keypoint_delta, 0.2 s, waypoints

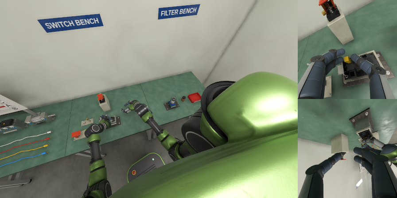R -211 752 438, -80 58 16, -20 -1 -98, 30, tips 0 -24 145, 12 23 147, -12 23 147. L -382 823 376, -33 58 75, 90 43 6, 16, tips 0 17 145, 12 -14 146, -12 -17 147. Base. Camera 1732, 0 82 58, 100 0 0

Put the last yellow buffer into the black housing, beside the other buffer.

R500500500501500504499500495t500500500i500500500m500500500 L490475481502503499494497498t500503500i500497501m500498500 B500500500
